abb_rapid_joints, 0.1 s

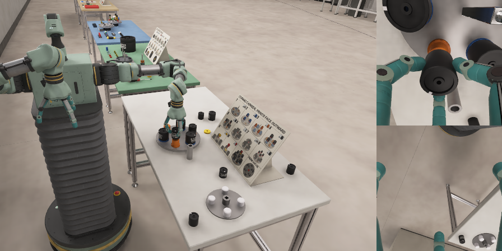R joints 110 15 -75 105 -113 130 139, 383 -10 321, 0 0 -100, 0 100 0, 142, tips 0 -82 147, 71 41 147, -71 41 147. L joints 101 97 -102 121 -127 109 112, 297 496 106, 0 0 -100, -54 84 0, 40, tips 0 28 146, 25 -14 146, -24 -14 146. Torso joints 381. Base. Camera 1415 73 866, -78 34 -52, 37 93 5
T_ROB_R: MoveAbsJ [109.5,14.8,-75.2,104.9,-112.7,129.5,138.9], vmax, fine, tool0;
T_ROB_R: g_MoveTo 142.1;
T_ROB_R: Set_thumb [0.0,-81.8,146.7];
T_ROB_R: Set_index [70.8,40.8,146.7];
T_ROB_R: Set_middle [-70.7,40.8,146.7];
T_ROB_L: MoveAbsJ [101.5,96.7,-102.4,121.2,-126.9,108.9,112.3], vmax, fine, tool0;
T_ROB_L: g_MoveTo 39.9;
T_ROB_L: Set_thumb [0.0,27.9,146.1];
T_ROB_L: Set_index [24.9,-14.0,146.1];
T_ROB_L: Set_middle [-23.6,-13.7,145.9];
Set_torso [381.3];
Set_base [0.0,0.0,0.0];

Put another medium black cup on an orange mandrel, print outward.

T_ROB_R: Set_index [70.7,40.7,146.8];
T_ROB_R: Set_middle [-70.7,40.7,146.8];
T_ROB_L: MoveAbsJ [101.3,96.8,-102.7,121.3,-127.0,108.6,112.7], vmax, fine, tool0;
T_ROB_L: g_MoveTo 25.1;
T_ROB_L: Set_thumb [0.0,12.1,140.1];
T_ROB_L: Set_index [5.0,-3.1,137.2];
T_ROB_L: Set_middle [-3.9,-1.8,136.2];
Set_base [0.1,0.0,0.0];
